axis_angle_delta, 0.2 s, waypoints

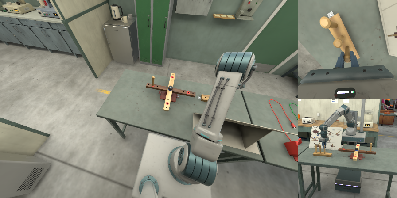R 618 -225 103, 0 0 -100, -93 38 0, 17. Base. Camera -7 169 728, 55 15 -82, 27 -96 0

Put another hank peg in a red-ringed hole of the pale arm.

position: 0.0 0.0 0.8; gripper: 0.0
base: 0.0 0.0 0.0
